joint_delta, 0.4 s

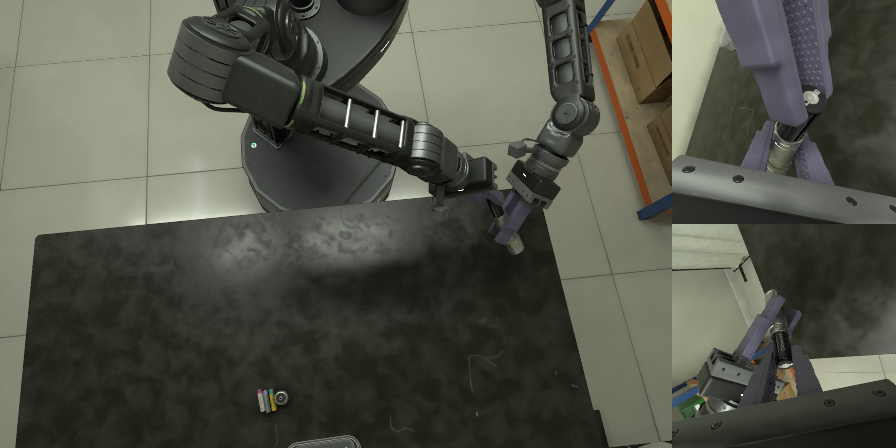R joints 53 27 58 118 133 -20 85, 587 -147 191, 53 39 -76, -63 -43 -65, 22. L joints 11 75 51 66 -33 41 57, 645 -166 130, 12 -75 -65, -50 52 -69, 27. Torso joints 528. Camera 562 -594 1064, -19 24 -95, 78 63 0

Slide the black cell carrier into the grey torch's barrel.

R551578558450537435409479 L500500500500500500500473
